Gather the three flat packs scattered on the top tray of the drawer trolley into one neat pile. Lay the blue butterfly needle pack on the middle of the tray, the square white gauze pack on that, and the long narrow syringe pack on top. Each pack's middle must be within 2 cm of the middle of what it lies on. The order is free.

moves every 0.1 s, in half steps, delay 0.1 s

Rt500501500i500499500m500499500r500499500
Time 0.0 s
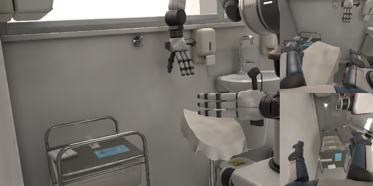C510 R539538574500600500544500410126t500425645i523574647m500574647r477574647e562405589 L556549455449507586586506551126t500576645i523426647m500426647r477426647e616474383

R491500496502496501500t500509500i500491500m500491500r500491500 L500496500
R478502489504490501500t500512500i500488500m500488500r500488500 L500488500
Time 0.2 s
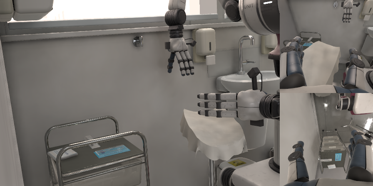C510 R538538574500600500545500410126t500427645i523571647m500571647r477571647e561405589 L556548455449507586586506551126t500576645i523426647m500426647r477426647e616474382

R460504482506480502500t500511500i500489500m500489500r500489500 L500476500
R443506475509470504500t500509499i500490499m500490499r500490499 L500464500
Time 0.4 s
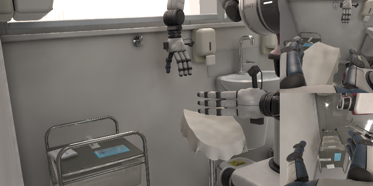C510 R534538572499600502550503414110t500435646i523562647m500562647r477562647e559406587 L556546455449507586586506551126t500576645i523426647m500426647r477426647e617472382

R429506467512464503500t500507499i500489499m500489499r500489499 L500452500
R420508464514460503500t500506500i500489500m500489500r500489500 L498444499
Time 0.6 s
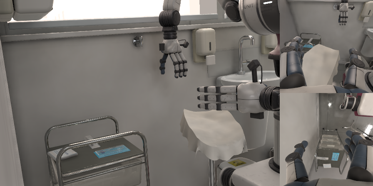C510 R527539569498600507561507421100t500439645i523556647m500556647r477556647e555408583 L556541455449507586586506551126t500576645i523426647m500426647r477426647e619468381

R416512462514458502500t500506500i500488500m500488500r500488500 L498442499
R416514462514458502500t500507500i500487500m500487500r500487500 L500440500
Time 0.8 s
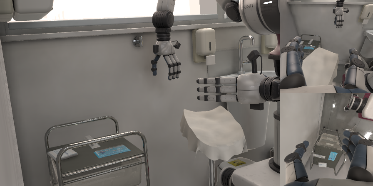C510 R518540565496599512573511432091t500442645i523550647m500550647r477550647e550411580 L556535455449507586586506551126t500576645i523426647m500426647r477426647e621464381

R422516464514462502500t500508500i500488500m500488500r500488500 L502444501e517454500
R429518467513464501500t500509500i500488500m500488500r500488500 L500450500
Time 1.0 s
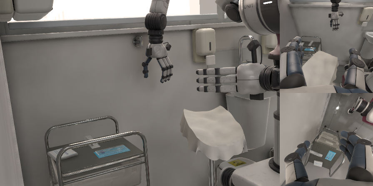C510 R509542562494598517582514444079t500446645i523542646m500542646r477542646e545415576 L556529455449507586586506551126t500576645i523426647m500426647r477426647e623459380

R444518473511472500500t500510500i500488500m500488500r500488500 L500460500
R460514482506480500500t500510500i500488500m500488500r500488500 L500472500
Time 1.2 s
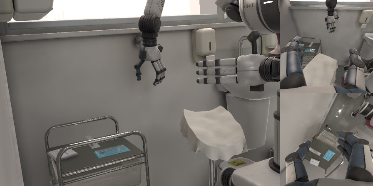C510 R503544559493598520587516454068t500450645i523536647m500536647r477536647e541419573 L556524455449507586586506551126t500576645i523426647m500426647r477426647e625455381

R478506489504488501500t500511500i500489500m500489500r500489500 L500484500
R491502496t500510500i500495500m500495500r500495500
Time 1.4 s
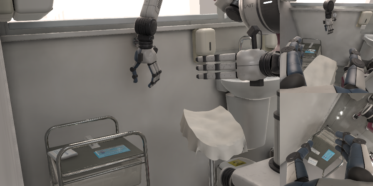C510 R500544557492597521590517459056t500456645i523529647m500529647r477529647e539421571 L556522455449507586586506551126t500576645i523426647m500426647r477426647e625454381

Rt500511500i500495500m500495500r500495500
Rt500512499
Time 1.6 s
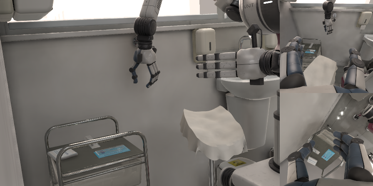C510 R500544557491597521590517459048t500461645i523527647m500527647r477527647e539421571 L556522455449507586586506551126t500576645i523426647m500426647r477426647e625454381

Rt500512499
Rt500505499i500497500m500497500r500497500 L500502500
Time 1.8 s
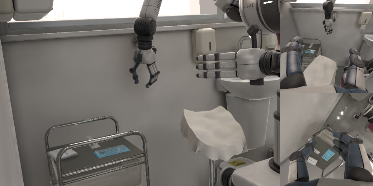C510 R500544557491597521590517459039t500468645i523525647m500525647r477525647e539421571 L556522455449507586586506551126t500576645i523426647m500426647r477426647e625454381

R502510501t500503500i500499500m500499500r500499500e499508493 L500512500e511522489
R500528500501500498500t500504500i500498500m500498500r500498500e495520481 L498526499501500498500e522552477
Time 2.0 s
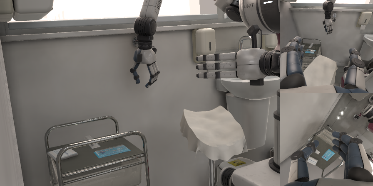C510 R500545558491597521590517459036t500470645i523523647m500523647r477523647e539421570 L556523455449507586586506551126t500576645i523426647m500426647r477426647e626455380

R501544498t500511498i500495499m500495499r500495499e490532472 L499542497e526574467
R498554499501500498500t500501500i500500499m500500499r500500499e484538470 L499554497501500498500e523584468
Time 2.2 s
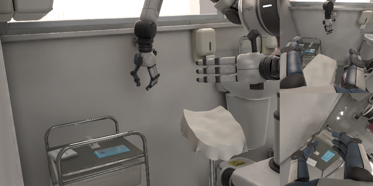C510 R500550557492597521590516459032t500473645i523522646m500522646r477522646e538425567 L556528455449507586586505551126t500576645i523426647m500426647r477426647e629463376

R500556500t500501500i500502500m500502500r500502500e482540469 L500556500e516582472
R500554500t500498501e481540471 L500552500e512578475
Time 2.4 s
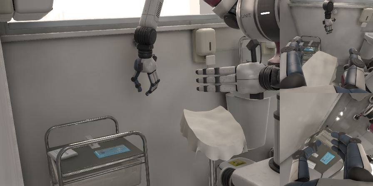C510 R500556558492597521590516459030t500475644i523522646m500522646r477522646e536429564 L556534455449507586586504551126t500576645i523426647m500426647r477426647e630472373

R502548501501500498500e484536474 L500546500e510570476
R500544500e484534474 L498544499e512570477
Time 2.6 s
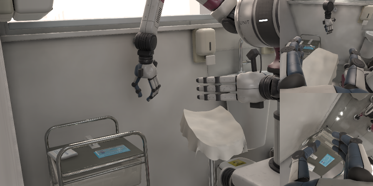C510 R500562558493597522590516459032t500474645i523524646m500524646r477524646e534433561 L556539455449507586586504551126t500576645i523426647m500426647r477426647e632480371

R500538500e487530478 L500540500500500500500e511564478
R500536500e488528476 L502538501e511564478
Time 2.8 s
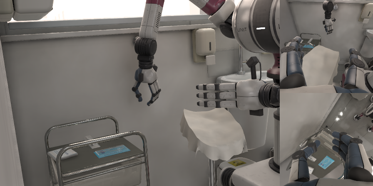C510 R500566557493597522590515459033t500474645i523524646m500524646r477524646e532436559 L556544455449507586586504551126t500576645i523426647m500426647r477426647e633487368

R500534500499500502500e491526475 L500534500e515566478
R500526500e497518480 L500524500499500502500e522562478
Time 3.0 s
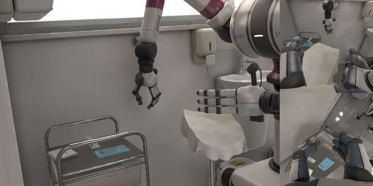C510 R500570557493597521590516459033t500474645i523524646m500524646r477524646e531439556 L556548455449508586586504551126t500576645i523426647m500426647r477426647e634494366

R500506500499500504500e506506491 L502506501499500504500e521542485
R500496500 L502496501e513518494
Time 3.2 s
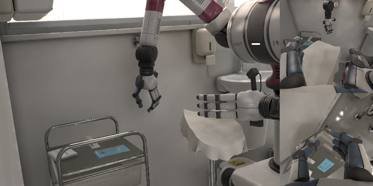C510 R500571557492597521590517459033t500474645i523524646m500524646r477524646e532440555 L556549455449508586586505551126t500576645i523426647m500426647r477426647e637499364

hold
hold
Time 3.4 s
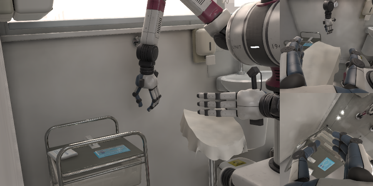C510 R500570557490597521590517459033t500474645i523524646m500524646r477524646e533439555 L556548455449507586586506551126t500576645i523426647m500426647r477426647e638499364

hold
hold
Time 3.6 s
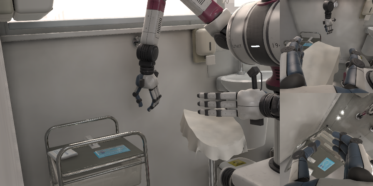C510 R500571557491597521590517459033t500474645i523524646m500524646r477524646e532440555 L556549455449507586586506551126t500576645i523426647m500426647r477426647e637499364

R500500500500502500500 L502500501
R498502495497506501500
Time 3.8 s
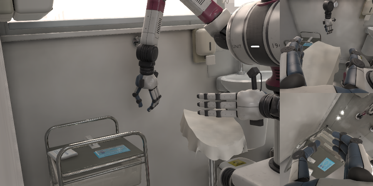C510 R500570557491597521589517459033t500474645i523524646m500524646r477524646e532440555 L556548455449507586586506551126t500576645i523426647m500426647r477426647e637499364

R491508486495510502500
R484512476490518504500e491510486
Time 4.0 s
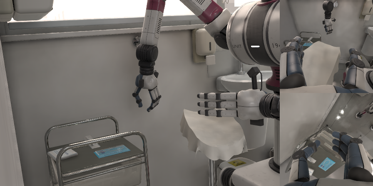C510 R499571556491598519588517455033t500474645i523524646m500524646r477524646e532440555 L556548455449507586586506551126t500576645i523426647m500426647r477426647e637499364

R478514468484526507500
R471516458481532510500
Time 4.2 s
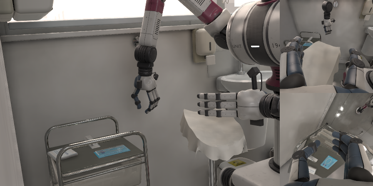C510 R497572553490598515583517446033t500474645i523524646m500524646r477524646e531441553 L556548455449507586586506551126t500576645i523426647m500426647r477426647e637499364

R462518450476538512500e484518487
R452518442472546515500e483520483
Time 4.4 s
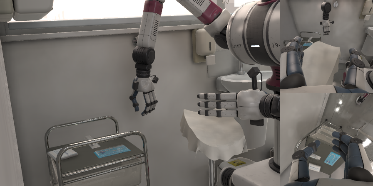C510 R493575547488599509574515434033t500474645i523524646m500524646r477524646e529443552 L556548455449507586586506551126t500576645i523426647m500426647r477426647e637499364

R441516438467552517500e481524482
R431516436464558520500e479528483
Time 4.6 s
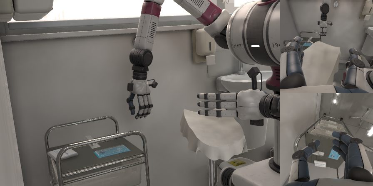C510 R487576540483599500559510420033t500474645i523524646m500524646r477524646e527446550 L556549455449507586586506551126t500576645i523426647m500426647r477426647e637499364

R418514437462564524500
R409510437460570525500
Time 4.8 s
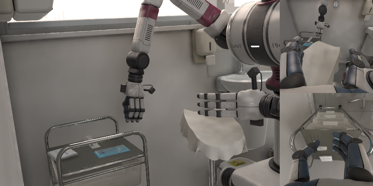C510 R478578534474596492538503408033t500474645i523524646m500524646r477524646e525449548 L556548455449507586586506551126t500576645i523426647m500426647r477426647e637499364

R400506443457574526500e474538479
R394502453455578527500e476542480
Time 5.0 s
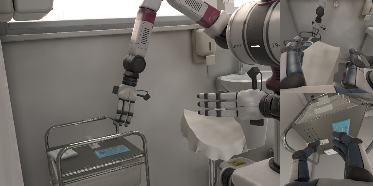C510 R467578527463592487512491401033t500474645i523524646m500524646r477524646e522453545 L556548455449507586586506551126t500576645i523426647m500426647r477426647e637499364

R390500469455582532500e476544480
R392494480454586533500e476548480
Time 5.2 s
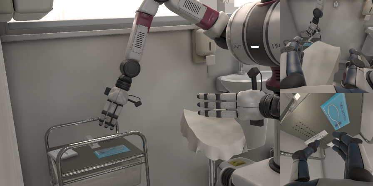C510 R455578523449585486485474405033t500474645i523524646m500524646r477524646e520458543 L556548455449507586586506551126t500576645i523426647m500426647r477426647e637499364

R399498500454588533500e476552480
R408500515456590534500e477554482
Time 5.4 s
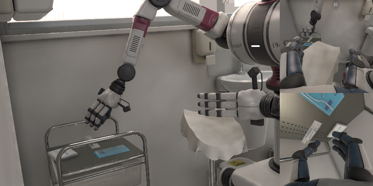C510 R444578523436576491460457419033t500474645i523524646m500524646r477524646e517463540 L556549455449507586586506551126t500576645i523426647m500426647r477426647e637499364

R425498532458592535500e480554481
R443502546459592533500e482554480
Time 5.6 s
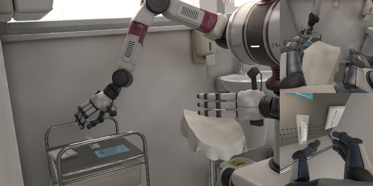C510 R436577526426567503443440444033t500474645i523524646m500524646r477524646e515469538 L556548455449507586586506551126t500576645i523426647m500426647r477426647e637499364

R458506552459594533500e485554479
R470504553457596532500e489550478
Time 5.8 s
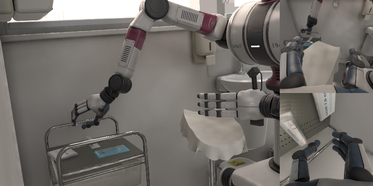C510 R431578532423560520436427475033t500474645i523524646m500524646r477524646e513474536 L556549455449507586586506551126t500576645i523426647m500426647r477426647e637499364

R484498545452596534500e493542480
R493492534449594536500e497534481
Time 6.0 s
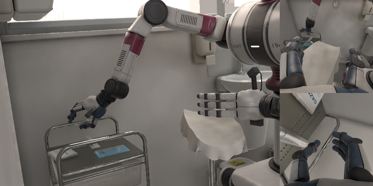C510 R429577538426556536443418510033t500474645i523524646m500524646r477524646e513478534 L556548455449507586586506551126t500576645i523426647m500426647r477426647e637499364

R503494520446592537500e499530480
R509494510445588536500e501524481
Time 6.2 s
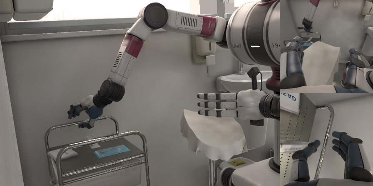C510 R429577541433555550464417543033t500474645i523524646m500524646r477524646e512482532 L556549455449507586586506551126t500576645i523426647m500426647r477426647e637499364

R517500500447584535500e500522483
R523504492451578530500e500520485
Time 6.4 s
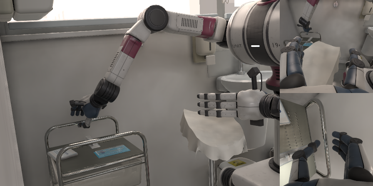C510 R431576541442558558491425566033t500474645i523524646m500524646r477524646e512484531 L556548455449507586586506551126t500576645i523426647m500426647r477426647e637499364

R526510484457570526500e501518487
R527508481461564521500e501516487
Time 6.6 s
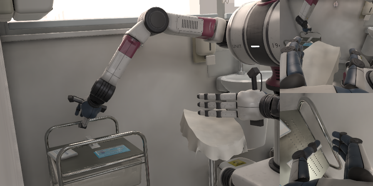C510 R434577539452562562517438576033t500474645i523524646m500524646r477524646e512485529 L556549455449507586586506551126t500576645i523426647m500426647r477426647e637499364

R528512479467558517500e502516490
R525512476473550513500e501514492
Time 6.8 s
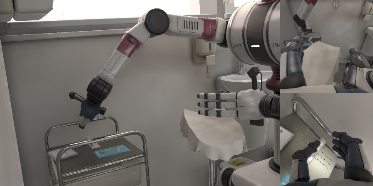C510 R437578537461568563538450578033t500474645i523524646m500524646r477524646e513487528 L556548455449507586586506551126t500576645i523426647m500426647r477426647e637499364

R522512477477540508500e500512494
R517506479482532508500e501508496
